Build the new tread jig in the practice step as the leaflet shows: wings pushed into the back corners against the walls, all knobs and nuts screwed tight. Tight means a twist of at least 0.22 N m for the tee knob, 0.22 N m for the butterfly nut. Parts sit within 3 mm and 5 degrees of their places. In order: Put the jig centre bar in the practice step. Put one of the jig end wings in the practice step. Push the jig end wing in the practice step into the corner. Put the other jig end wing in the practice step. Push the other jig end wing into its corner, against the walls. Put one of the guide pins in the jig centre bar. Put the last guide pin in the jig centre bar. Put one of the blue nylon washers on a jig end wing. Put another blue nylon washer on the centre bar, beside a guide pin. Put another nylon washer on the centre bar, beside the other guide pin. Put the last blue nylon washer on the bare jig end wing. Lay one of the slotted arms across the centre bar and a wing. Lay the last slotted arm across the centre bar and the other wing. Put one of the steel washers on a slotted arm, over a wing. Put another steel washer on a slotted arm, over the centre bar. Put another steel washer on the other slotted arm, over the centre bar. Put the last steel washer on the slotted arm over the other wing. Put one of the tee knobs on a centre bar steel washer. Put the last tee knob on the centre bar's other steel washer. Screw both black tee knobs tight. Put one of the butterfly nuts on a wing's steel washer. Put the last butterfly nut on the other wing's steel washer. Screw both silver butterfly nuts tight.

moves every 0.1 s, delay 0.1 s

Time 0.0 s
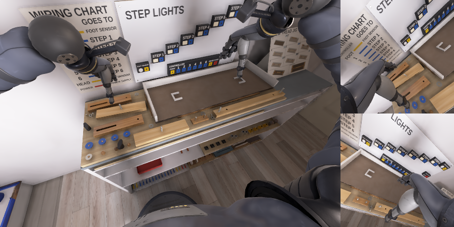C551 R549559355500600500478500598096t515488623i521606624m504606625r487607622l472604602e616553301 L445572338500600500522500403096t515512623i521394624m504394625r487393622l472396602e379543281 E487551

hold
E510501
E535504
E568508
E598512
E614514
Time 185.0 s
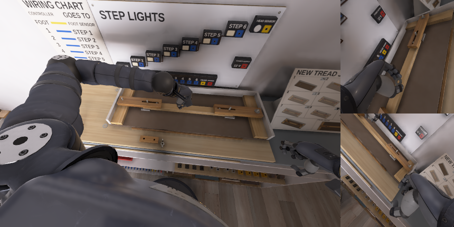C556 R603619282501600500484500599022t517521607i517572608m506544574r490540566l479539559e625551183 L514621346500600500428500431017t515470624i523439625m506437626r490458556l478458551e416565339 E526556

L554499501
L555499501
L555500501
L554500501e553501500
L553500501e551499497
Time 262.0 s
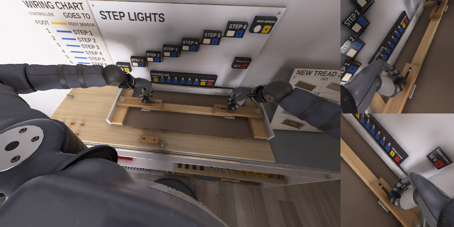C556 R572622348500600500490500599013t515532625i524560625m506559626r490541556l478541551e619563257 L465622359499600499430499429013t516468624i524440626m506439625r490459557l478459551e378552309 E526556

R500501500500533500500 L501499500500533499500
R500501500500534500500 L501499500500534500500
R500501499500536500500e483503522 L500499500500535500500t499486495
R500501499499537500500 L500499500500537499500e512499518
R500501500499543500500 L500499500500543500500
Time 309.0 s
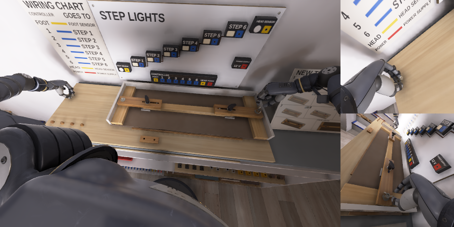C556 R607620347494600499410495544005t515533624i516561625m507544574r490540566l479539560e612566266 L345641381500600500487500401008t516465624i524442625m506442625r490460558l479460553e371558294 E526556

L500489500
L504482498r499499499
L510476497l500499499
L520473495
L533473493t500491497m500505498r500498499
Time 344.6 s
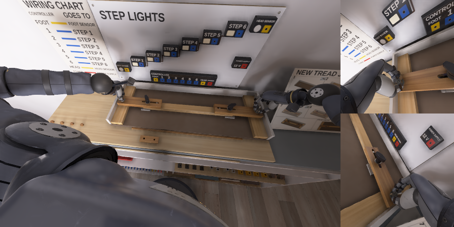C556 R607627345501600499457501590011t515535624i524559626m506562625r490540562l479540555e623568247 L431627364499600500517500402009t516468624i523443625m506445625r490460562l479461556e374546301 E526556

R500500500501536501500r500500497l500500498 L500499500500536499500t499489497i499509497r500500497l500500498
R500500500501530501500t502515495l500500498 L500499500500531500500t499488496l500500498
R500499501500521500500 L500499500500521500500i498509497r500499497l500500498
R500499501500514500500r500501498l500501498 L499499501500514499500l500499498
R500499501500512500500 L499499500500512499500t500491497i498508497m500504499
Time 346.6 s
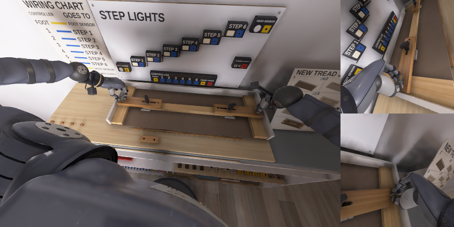C556 R606627344500600501568500573011t514534625i524558625m507561625r490543556l478542550e621569251 L432627364500600500413500451008t516467624i524443626m506446625r489457556l478458551e373536298 E526556

R501499502500536500500e483504528 L499499501499538501500
R501499502500549499500 L500500501499551500500
R500499502499554499500 L500500501499556500500
R501499502499555500500m499497499e464506541 L500499501500556500500
R502500501499555500500t504518494 L499499501500556501500
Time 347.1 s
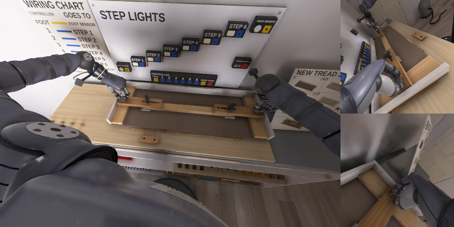C556 R607627345500600501600500506009t515534625i523557625m506558624r490543556l478542550e611572265 L432627364500600501404500528008t515467624i524443626m506445625r489457556l478458551e376553305 E526556

R502499500499544500500t503510497i500499499m500499499 L499498501499545501500t499494498i499506498m500502499
R501499499t501501500i500501500m501499500 L500497501499522501500t500499500i500501500m500501500
R501499499499499500500t501498500i500502500m501500499 L500496500500499501500t500502500i500499500m500499500
R501499499500482500500t501496500i500503500m500502499 L499496499500482501500t500504500i499498499m500498499
R501499499500469500500t501496500i500504501m500503500e523495481 L499498500499468501500t500504500i499497499m500497499
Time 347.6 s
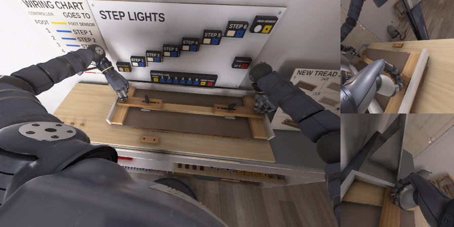C556 R607626345500600501594500465012t514532625i523557624m507560624r490543556l478542550e600574276 L432626364500600501424500565011t515467624i524440626m506443626r489457556l478458551e383565314 E526556

R500500499499458500500t500493500i500508501m500507501r500499502l500499501 L500500500499457500500t500507500i500492499m500491499r500501502l500501501
R500500499499453500500t500484499i500516501m500515501r500499504l500499503 L500500499500451500500t500514500i500483499m500481500r500501504l501502503
R500501499500451500500t500488499r500498507l500498506e531493464 L500500498500448500500t500512500i500485500r500502507l501502505
R500500499500452501500i500510500l500500504 L501499499500450500500i500491500m500490500l501501503
R500500499500457501500t500499500r500499503l500500502 L501499499500455499500m500498500r500500503l500500502
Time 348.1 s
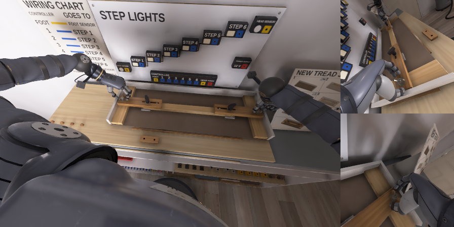C556 R607626345501600500590499543042t515517624i523574626m506575625r490541561l478540555e614571261 L431626364499600500401499488042t515481624i524424625m506424625r490459561l478461555e375547303 E526556

R500500500500461501500r500500502l500500502 L500500499500459499500r500500502l500500502
R500501500500471501500r500500502e512493480 L499501500500470500500r500500502
R500500500501483500500 L501500500500483500500e503486500
R500500500501490500500r500500502l501500502 L501500500501489500500r500500502l501500502
R500500500500492501500r500500502 L500500500501491500500
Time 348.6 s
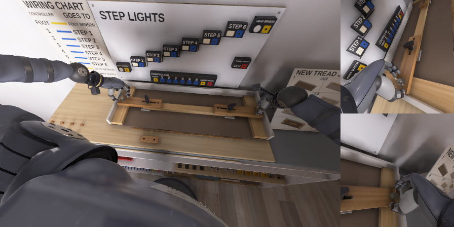C556 R607626345501600500555499583044t515517624i523576625m506576625r490540564l478540557e622568249 L431626364500600500422499438045t515483624i524423625m506424625r490459564l478461557e374532298 E526556

R500500500500492501500 L499500500500491500500r500500502
R501500500500492500500l500499501 L500500500500491500500l500500501
R501500500500491500500 L499500500500491500500e512479510
R501500500500491500500 L501500498500491500500e512481509
R500500500500492500500 L502500498499492499500
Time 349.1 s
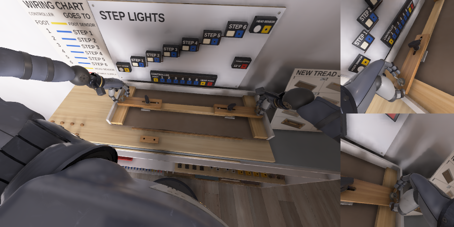C556 R607626345500600500541500591044t515517624i523576625m506576625r490540566l478539559e623567247 L431626364499600500433500425045t515483624i524423625m506424625r490459566l478461559e379524301 E526556

R500500500500492500500 L501500499500491499500
R500499500500491500500 L499500501500490500500
R499499499500488500500 L499500501500487500500
R499500500500481500500e503493496 L499500500500480500500
R501501500500475501500 L501500500500475500500
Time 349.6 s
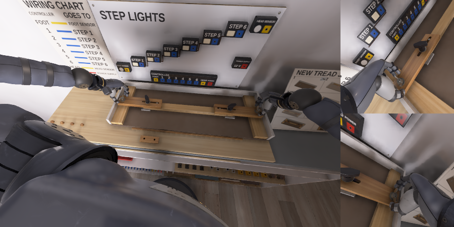C556 R607626345500600500522500597044t515517624i523576625m506576625r490540566l478539559e625566245 L431626363500600499450500413045t515483624i524423625m506424625r490459566l478461559e376528298 E526556

R502499500500474501500 L502500501500472501500
R501500499500471500500 L501500501500469501500
R500500500501468500500 L500500500501467500500
R499500500500466500500t500502500i500497500m500498500 L500500500500465500500t500498500i500502500m500502500
R500500500500463500500t500505500i500495500m500496500 L500501500500462500500t500495500i500504500m500504500
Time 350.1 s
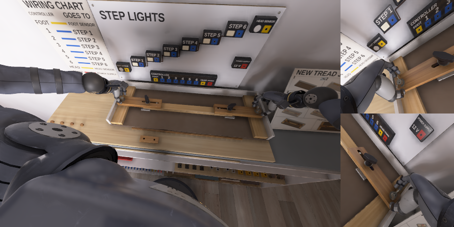C556 R607626345500600500469500595044t515517624i523576625m506576625r490540566l478539559e625565244 L431626364500600501504501400045t515483624i524423625m506424625r490459566l478461559e373539297 E526556

R500500501500460500500i500495500 L500501500500459500500i500504500m500504500
R500501501500457500500t500504500i500495500m500496500 L500501500499456500500t500496500i500504500m500504500
R499500501500453500500t500504500i500495500m500496500 L500501500499452500500t500496500i500504500m500504500
R499500500500460500500t500504500i500495500m500496500 L500501500499459501500i500504500m500504500
R499500500500479500500t500504500i500495500m500496500 L500502499499478501500t500497500i500504500m500504500
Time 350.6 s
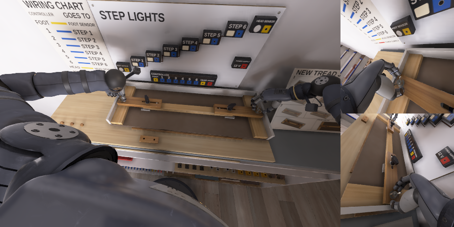C556 R607626345500600500411500546031t515523624i523568626m506570625r490540566l478539559e616570258 L431626364501600501575500433032t515477624i524429625m506430625r490459566l478461559e379559309 E526556

R500499499500494500500t500504500i500495500m500496500 Lt500497500i500504500m500504500
Rt500504500i500495500m500496500 L500500497499500500500t500496500i500504500m500504500
Rt500504500i500494500m500496501 Lt500496500i500504500m500504500
Rt500504500i500494500m500496501 Lt500496500i500504500m500504500
Rt500504500i500494500m500495500 Lt500496500i500504500m500504500
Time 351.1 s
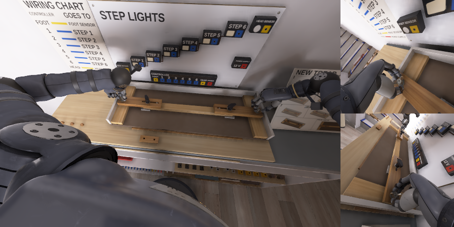C556 R606626345499600500407499536019t515529624i523561626m506564625r490540566l478539559e612569265 L431626364500600500582500442021t515472624i524435625m506436625r490459566l478461559e382565312 E526556

Rt500504500i500500499m500494499 Lt500496500i500504500m500504500
Rt500504500m500494499 Lt500496500i500504500m500504500
Rt499500500m500495500 L501499499t500501500i500504500m500504500
Rt500504499i499494499m500498499 Li500505500m500504500
Rt501508497i499491498m500496497r500500497l501501498 Li500505500m500504500
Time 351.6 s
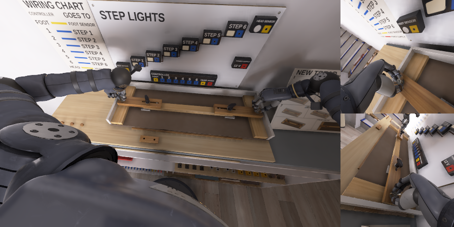C556 R606626345500600500407500536013t515533625i524560625m507560626r490540566l478539559e612569264 L432626364500600500582500442013t515469624i524441625m506442625r490459566l478461559e382565312 E526556

R501501500500513499500t502514495i499489497m499494496 L500500500500514500500i500505500m501500500
R502501500500534499500r500500497l501501497 L501500500500535500500t500495499i499501499m500501499r500500499
R502500499501546500500i498492498m499494498r500500497 L501499499500546500500t501489497i499502498m500503498r500500497l501500498
R502500499501546501500r500500497l500500498 L502499498500546500500t501485496i498505497m499505497
R501500500501543500500r500500497l500500498e516489472 L501499500500544500500i498508497m499505498r500500497l501500497
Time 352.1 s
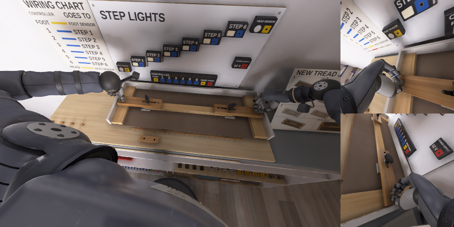C556 R607626345500600500435501576009t515535624i524558626m506559625r490540562l479540556e620571253 L431627364500600500544500410010t516468624i524442625m506444624r490459565l479461558e376554306 E526556

R501500501501540500500i498491497m500493497r500500497l500500498 L500499501500542499500i498510497m500505498r500500497
R501500500501538500500 L500499500500539499500t500489497l501500498
R501500500500535500500m500494497r500501497l500501498e503498493 L500499500500536499500i499509497r500500497l500500498
R501500501500527501500 L501499500500528499500l500500498
R501500501500518500500t501511497i499494498m500496498l500501498 L501499500501519499500
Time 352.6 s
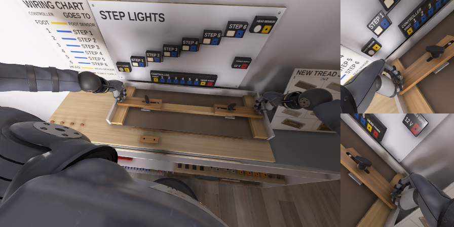C556 R607626345500600500498500600009t515533624i524557626m506558625r490541558l479541553e625566243 L432627364500600499474499404008t516467624i524443625m507445624r490460561l479461555e373536297 E526556

R501500500500513500500t501510497i499495498r499501498l500501498 L500499500501513500500i498508497r500499497l500499498
R501500500500512500500t502512497i499495498 L500499500500512500500t499493498i498506498m499502499l500499498
R501500500500512500500t502511497 L500499500500512500500r500499497
R501500500500511500500r500502499 L500499500500511500500t499492498r500499498l500499498e504492504
R501500500500511500500t502512496 L500499500500511500500
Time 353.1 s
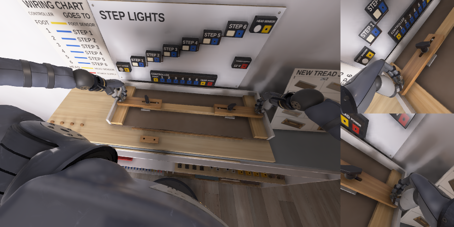C556 R607626345500600500522500597010t515533624i524556625m507558625r490542556l478542551e624568244 L432627364500600500450500413009t515467624i523443626m506445624r490459557l478460552e374530297 E526556

R501500500500512499500t502514496i498494498m499495498r500501500 L500500499500512500500t499491497i499507497m500503498r500499499l500499499e509485509
R501500500500512499500 L500500499500512500500t499490497i499508497m500504498r500498499e512482511
R501500500500511500500 L499499501500512500500t499489496
R501500500500512500500t503514496 L499499501500512500500t500489497i498509497m500505498e498504499
R501499500500512500500 L500499500500512500500
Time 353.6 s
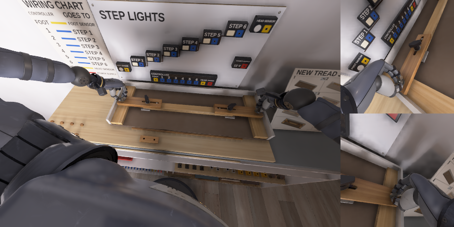C556 R606626345500600500542500591010t515533624i524556625m506558625r490543556l478542551e623569246 L431626364500600500433500426008t515467624i524442625m506445624r490457556l478458551e378524301 E526556

R501500501500512500500 L500499500500513500500
R501500501499512500500 L500499500500513500500
R501500500499512500500 L500499500500513500500
R501500500500512500500e496499509 L501500500500513500500
R501500500500512499500 L501499500500513500500
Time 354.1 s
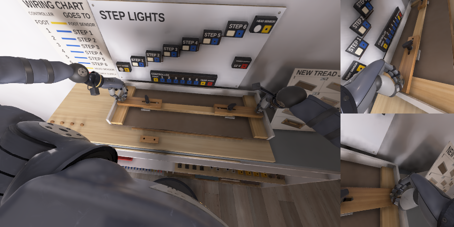C556 R607626345500600500562500579009t515533624i524556625m506558624r490543556l478542551e621570249 L431627364500600500418500443008t516467624i523442626m506445624r490456556l478458551e374533297 E526556

R501500501500512500500 L500499500500512500500
R501500501499519500500 L500500500500520500500t498493497i499507497m500502499
R501500501499536500500 L500499500500538501500t498491497i499508497
R501500501499549500500e475506536 L500500501499551500500t498490497i499509497m500504499
R500500501500554500500 L500499501499556500500t499491497i499508497m500504498
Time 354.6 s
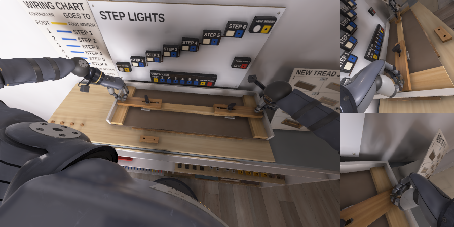C556 R607627345499600500590500544009t515532624i523556625m506557624r490543556l478542551e617572257 L432627364500600501401500487008t514467624i524442625m506444624r490456556l478458551e373543300 E526556

R501500501499555499500 L500499501500556500500t499490497
R501500501499555500500t504516495m500497498e460503540 L500499500500556501500i498509497m500505498
R500500500499544500500t503509497i500498499m500498499 L500498501500545501500t500494499i499505499m500503499
R500499500t501501500i500501500m500499500 L500497501t500499500i500501500m500501500
R501498499500498500500t501498500i500502500m500501500 L499497500500498501500t500502500i500499500m500499500
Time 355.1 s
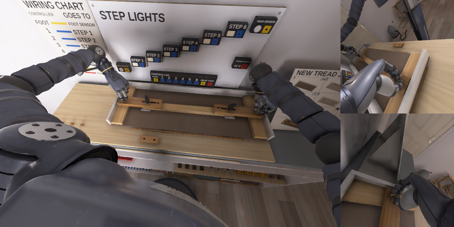C556 R607627344500600500591500458009t513533624i523555625m506558624r490543556l478542551e600575275 L432627363501600500429501570008t515466624i525442626m506444625r490456556l478458551e384565313 E526556

R501498499500481500500t501497500i500503500m500502500 L499497499500481501500t500503500i500498500m500497500
R500500500500468500500t501496500i500504500m500504500 L500498499500468501500t500504499i499497499m500497499
R499501500500458500500t501494500i500510500m500507500r500499502l500499501e530495472 L500500500500457501500t500507500i500491499m500491499r500501502l500501501
R499500499500453500500t501486500i500518501m500515501r500498504l501498503 L500501500500450500500t500515500i499484499m500483500r500502504l500501504
R500499498499451501500t501489500r500497505l501498506 L500500499501447500500t500512501m500484501r500504505l500501503
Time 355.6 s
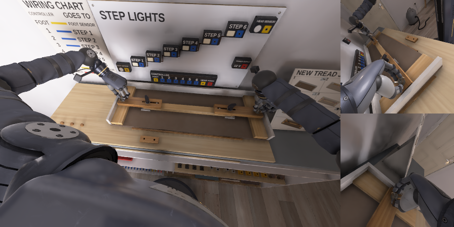C556 R607626345501600500600499508022t514526624i523562625m506564625r490542557l478541551e607574268 L432626364500600500404500527021t514472624i524435625m506437624r490457557l478459551e378558308 E526556

R500500499500452501500t501493500m500510500r500499506l500500504 L500500499501449500500r500502506l501501505
R500501499500456501500m500504500l500499503e522492469 L500500499500454500500r500500504
R500501500500461500500r500500504l500500502 L499501499500459500500t501501500r500500504l500500503
R500500501501472500500r500500502 L500501500500470500500l500500502
R499500500501484501500r500500502l500500502 L501500500501483499500r500500502l500500502
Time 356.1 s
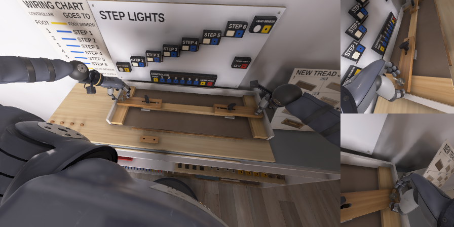C556 R607626345501600500564500577044t515517624i523576626m506576625r490540564l478540557e620570252 L431626364499600500416499446044t515483624i524424625m506424625r490460564l478460557e374536298 E526556

R500500500500491501500 L500499500501491499500r500500502
R500500500500493501500r500500501 L500499500500493500500e503493502
R500500500500493500500l501500501 L500500500500492500500
R500500500500493500500 L500500500500492500500l501501501
R501500500500493500500 L500500500500492500500
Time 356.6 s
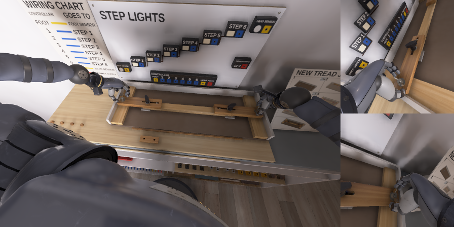C556 R607626345500600500549500587044t515517624i523576626m506576625r490540566l478539559e622569247 L432626364500600500427500432044t515483624i524424625m506424625r490460566l478460559e376529299 E526556

R501500500500493500500 L499500500501492501500e512480510
R500500500500493500500 L500500499500493500500
R500500500500492501500 L502500498499493499500e508490506
R500500500500492501500 L501500499499493500500e500500499
R500499500501493500500 L500499500500492500500e492510492
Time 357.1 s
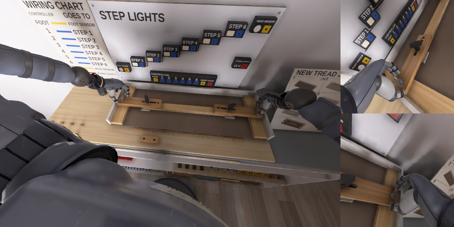C556 R607626345500600500536500593044t515517624i523576626m506576625r490540566l479540559e623569246 L432626363500600499437500422044t515483624i524424625m506424625r490460566l479461560e380521303 E526556

R500499499501493500500 L499499501501491500500
R499500499500488500500e502495498 L499500500500487500500
R499500500500479500500e503490498 L500501499500479500500
R500500500500473500500 L501501500500472500500
R501500500500471500500 L501500501501469500500
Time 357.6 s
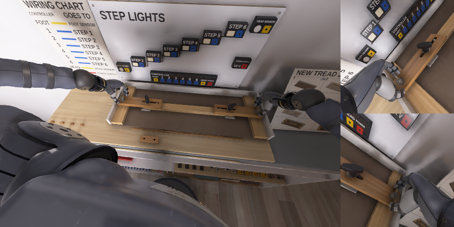C556 R607626345500600500511500599044t515517624i523576626m506576625r490540566l479540559e625567244 L431627363500600500461500408044t515483624i524424625m506424625r490460566l479461560e374531297 E526556

R501500500500468500500 L500500501500466501500
R501500500500465500500 L500500501500464500500
R500500500500463500500t500505500i500494500m500495500 L500500500500463500500t500495500i500504500m500505500
R500500500500461500500 L500501500500460500500
R500500501500459500500t500505500i500493500m500495500 L500501500499457501500t500495500i500504500m500505500
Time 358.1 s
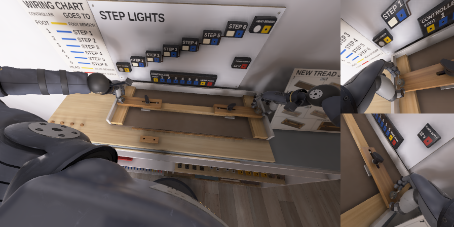C556 R607626345500600500450501587040t515519624i523573626m506574625r490540566l479540559e623568246 L431626364501600501525501403040t515481624i524425625m506426625r490460566l479461560e373543300 E526556

R500501501500455500500t500505500i500493500m500495500 L501501500499454500500t500496500i500504500m500505500
R499501500500454500500t500504500i500493500m500495500 L500502499499453500500t500496500i500504500m500505500
R499500500500469500500t500504500i500493500m500495500 L500502499499468501500t500496500i500504500m500505500
R499499500500488500500t500505500i500493500m500495500 Lt500496500i500504500m500505500
Rt500505500i500493500m500495500 L500500498499498500500t500496500i500504500m500505500
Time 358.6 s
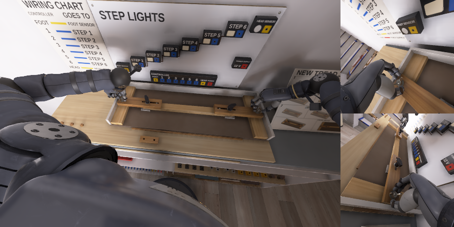C556 R606627344500600500407500537024t515525624i523562626m506566625r490540566l479540559e613570263 L431627364500600501581501442027t515475624i524431625m506434625r490460566l479461560e381564311 E526556

Rt500505500i500493499m500495500 Lt500496500i500504500m500505500
Rt500505500i500498499m500495500 Lt500496500i500504500m500505500
Rt500505500m500495500 Lt500496500i500504500m500505500
Rt500505500m500495500 Lt499496500i500504500m500505500
Rt500505500m500500499 Lt499495500i500504500m500505500
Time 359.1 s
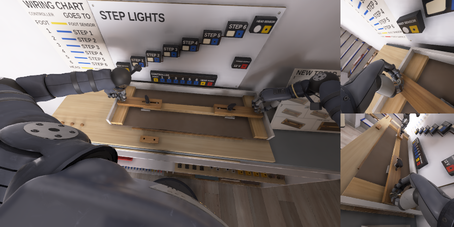C556 R606627345500600500407500536012t515532625i524559626m506560626r490540566l479540559e612570264 L432627364500600500582500442015t515469625i524438625m506441626r490460566l479461560e382565312 E526556

Rt500505498i499496499m500497498 Lt500501500i500504501m500506500
R501501500500509500500t501509497i499493498m500494497r500500497l500500498e508498490 L500500500500510500500i500504500m500500499
R501501501500529500500t501509497 L500500501500530500500i500505500
R502500500500544500500t501511497i499493498r500500497l501500497 L501500499500545500500i500506500m500499499
R502500499501546500500t500513496m499494498r500500497 L501499498500546500500t500496500i500501500m500501500
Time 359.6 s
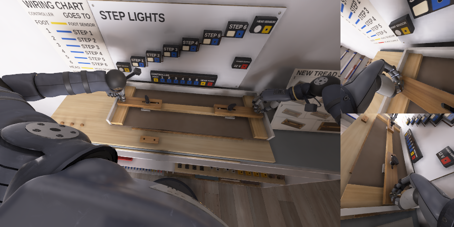C556 R607627345500600499420501560010t516534624i524558625m507559625r490540563l479540558e617570258 L432627364500600500562500421013t515471625i524443626m506443625r490460566l479461560e379560308 E526556

R502500500501543500500t500514495i498493497m499493497l501501498e517490471 L501499499500544500500t500491498i499504498m500504499r500500499l500500499
R501500500500540500500i498492497r500500497l500500498 L501500500500541499500t501486496i498507496m500506497r500500497l500500497
R501500500501537500500r500500497l500500498 L501500500500538499500t501485495i498509496m500507497l501500497
R501500500501535500500t501513496l500500498 L501499500500537499500r500500497
R501500501501529500500t501511497i498494498m500494498r500501497l500501498 L501499500500530499500t500488497m499505499r500500497l501499497
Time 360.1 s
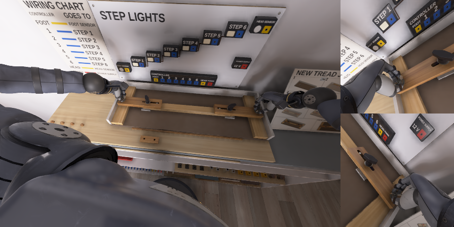C556 R607627345500600500482500598009t515534624i524557625m506559625r490540560l479540554e625566244 L432627364500600500489499401008t516467624i524442625m507445624r490460564l479461557e373539298 E526556

R501500501500520500500t501509497i499495498m500496498l500501498 L501499500501520500500t500490497i499508498m499504498
R501500500500513500500t501511497m500496498l500501498 L501499500501513500500i499507498r500500497
R501500500500510500500t502513496m500495498r500501499 L500499500500510500500m500503498r500500497l500500498
R501500500500510500500t502511497i499496499m500496498l500501499 L500499500500509499500l500500498
R501500500500510500500t502513496i498495499m499495498r499501499 L500499500500510499500r499500497l500500498
